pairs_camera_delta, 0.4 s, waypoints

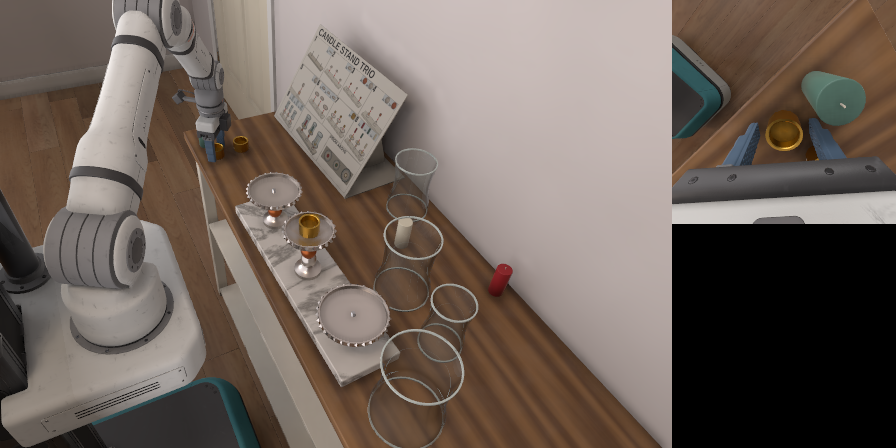R -327 -203 1382, -6 71 70, 17 -69 71, 62. Base. Camera 865, 6 -71 -70

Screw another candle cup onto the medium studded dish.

rotation rx=+0.0 ry=+0.5 rz=+0.5 grip=-26 | base forward=+0 left=+0 turn_left=+0.0
